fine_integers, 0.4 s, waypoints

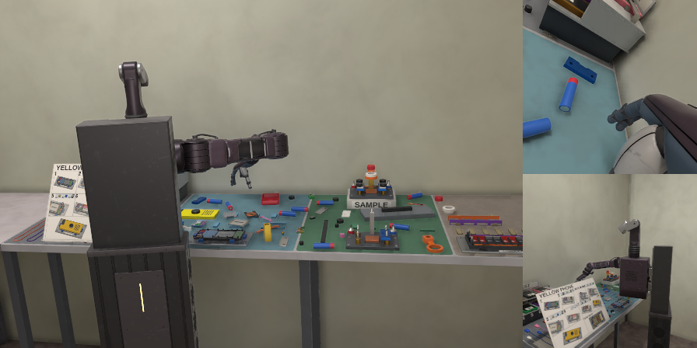R 566 -290 77, -1 0 -100, 72 70 -1, 81, tips 12 -8 104, 20 86 105, 5 86 105, -8 34 55, -18 33 50. Base. Camera -1491 -301 669, 97 -3 -26, -5 -100 -5
56638,-29015,7683,-12161,-28865,65,8060,1243,-767,10408,2040,8639,10511,522,8623,10504,-807,3365,5535,-1769,3319,4979,0,0,0

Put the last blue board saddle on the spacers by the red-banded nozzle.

56606,-29051,7691,-12163,-28867,41,8060,1248,-784,10447,2035,8634,10513,518,8640,10503,-813,3379,5450,-1746,3315,4927,37,52,107
